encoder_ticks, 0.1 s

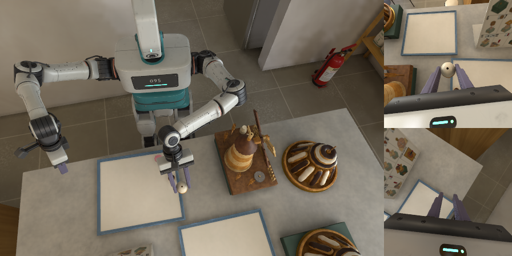R joints 141 43 -122 80 -72 101 87, 503 -364 314, 13 -22 -97, -87 -50 0, 32. L joints 117 16 -103 81 -92 82 78, 603 78 226, 47 11 -87, 24 -97 1, 46. Torso joints 373. Base. Camera 833 80 1204, -45 6 -89, 10 99 2
3647,2537,655,2963,1232,3197,3043,32,3376,2225,871,2966,1001,2979,2936,46,373,0,0,2048

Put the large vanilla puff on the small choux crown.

3647,2537,655,2963,1232,3197,3043,32,3419,2282,893,2950,1052,3048,2894,43,373,0,0,2048
